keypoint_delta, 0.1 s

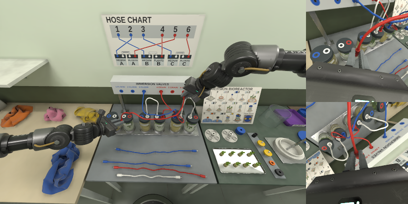R 168 397 448, -32 85 42, -88 -43 18, 12. L -190 548 391, 51 53 68, 77 7 -63, 12. Base. Head 0 45. Camera 784, 0 70 71, 100 0 0

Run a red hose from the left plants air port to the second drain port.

R517513558474490501493499493 L501507532493477522510480505 B500500500
